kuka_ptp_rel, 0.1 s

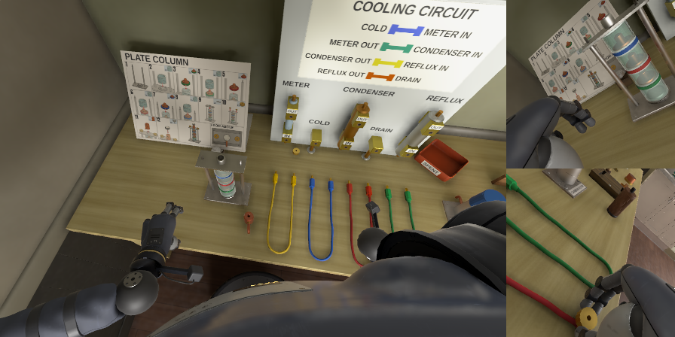R joints -45 34 -5 118 -5 -95 138, 129 -416 19, 0 0 -100, -39 -92 0, 19, tips 15 30 124, 24 64 125, 6 65 125, -10 40 60, -21 40 54. L joints 20 53 -88 128 -36 -67 91, 349 134 121, 33 -7 -94, -92 19 -34, 68, tips 15 -5 125, 23 -88 125, 6 -88 125, -10 -40 66, -21 -39 60. Torso joints 858. Base. Head -15 60. Camera 115 -18 753, 49 -13 -86, -27 -96 0

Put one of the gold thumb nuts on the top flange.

R: PTP_REL {A1 -0.25, A2 0.10, A3 0.35, A4 0.63, A5 0.17, A6 -0.40, A7 -0.17}
R: GRIP(4.6)
R: SET_thumb({thumb_x 0.0, thumb_y 1.6, thumb_z -1.0})
R: SET_ring({ring_x 0.1, ring_y 0.5, ring_z -1.4})
R: SET_little({little_x 0.1, little_y 0.8, little_z -1.4})
L: GRIP(68.1)
